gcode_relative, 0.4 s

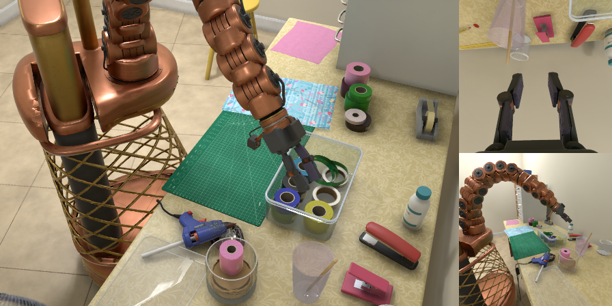R 272 -704 994, 27 -66 -70, 86 50 -13, 37. Camera -154 -1321 1770, 27 67 -69, 93 -37 0

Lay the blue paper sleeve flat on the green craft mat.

G91 G1 X38.5 Y93.5 Z11.7 A-1.6 B6.5 C6.4 S37.5
